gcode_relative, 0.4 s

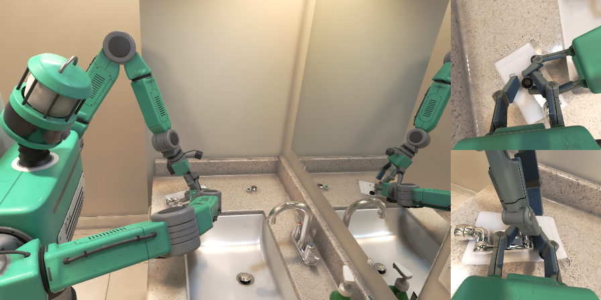R 455 312 886, -17 89 -43, 98 19 1, 24. L 457 322 916, 47 1 -88, 3 -100 0, 27. Base. Camera 343 -785 1636, 18 87 -45, 98 -17 6

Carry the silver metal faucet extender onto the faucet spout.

T1 G91 G1 X0.0 Y0.0 Z0.0 A0.0 B0.0 C0.0 S0.4
T2 G91 G1 X-22.7 Y-1.3 Z32.2
